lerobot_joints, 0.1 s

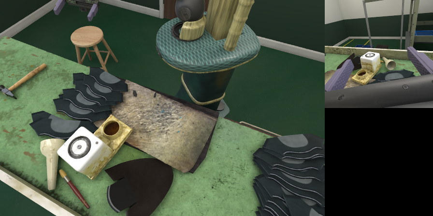R joints 45 36 5 117 74 89 19, 487 -88 380, 46 88 -9, 89 -45 13, 110. Torso joints 712. Camera 406 645 758, -19 -52 -84, -94 34 0
{"j1.pos": 45.2, "j2.pos": 36.4, "j3.pos": 5.1, "j4.pos": 117.5, "j5.pos": 74.2, "j6.pos": 88.8, "j7.pos": 18.9, "grip.pos": 100, "t1.pos": 712.3}

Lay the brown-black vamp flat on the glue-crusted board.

{"j1.pos": 45.1, "j2.pos": 35.5, "j3.pos": 5.0, "j4.pos": 117.4, "j5.pos": 74.3, "j6.pos": 89.1, "j7.pos": 19.8, "grip.pos": 100, "t1.pos": 686.3}
